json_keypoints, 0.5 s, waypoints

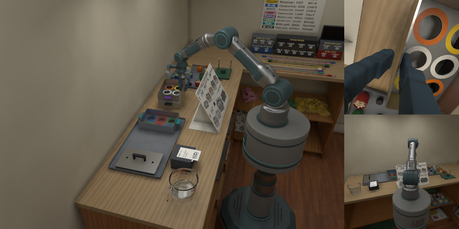R 641 -267 101, 1 0 -100, 100 9 1, 16. Base. Camera 157 1406 1116, 26 -77 -58, -95 -30 -3
{"arm": {"points": [639.6, -267.4, 220.8, 622.7, -268.9, 100.7, 658.6, -265.7, 101.0]}, "base": [0.0, 0.0, 0.000]}

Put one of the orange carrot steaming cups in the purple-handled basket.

{"arm": {"points": [620.6, -251.9, 270.9, 585.1, -263.3, 150.6, 657.5, -240.1, 151.1]}, "base": [0.0, -0.1, 0.000]}
